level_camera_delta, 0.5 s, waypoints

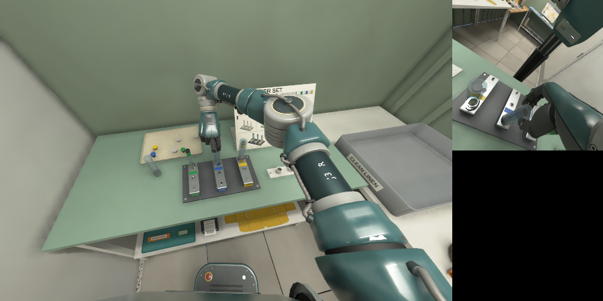R -43 456 408, 1 100 -1, 10 -1 -99, 24, tips 17 27 124, 24 67 126, 6 66 125, -10 42 56, -22 41 51. Base. Camera 1476, 0 77 64, 100 0 0

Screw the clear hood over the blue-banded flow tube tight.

R501500500501626500486t501514496i499490497m500493498r500501499l501499501 B500500500
